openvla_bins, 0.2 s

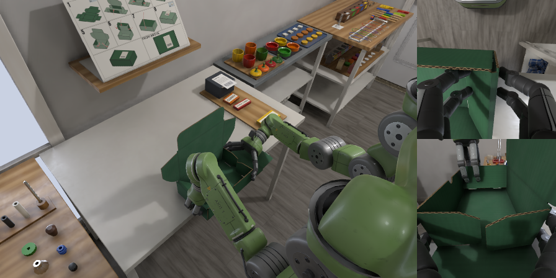R 101 103 1093, -69 66 -30, -71 -52 47, 126, tips 18 -92 133, 18 83 139, -18 83 139, -18 -93 134. L -23 230 954, -2 61 80, -71 55 -44, 38, tips 18 23 147, 18 -31 147, -18 -30 147, -18 24 147. Base. Camera 1703, 3 -69 -72

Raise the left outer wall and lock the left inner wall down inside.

128 128 128 128 128 128 255 128 128 129 128 128 128 128 128 129 128 128 128 126 132 129 125 126 130 66 128 125 128 128 128 128 128 128 129 128 125 128 128 128 128
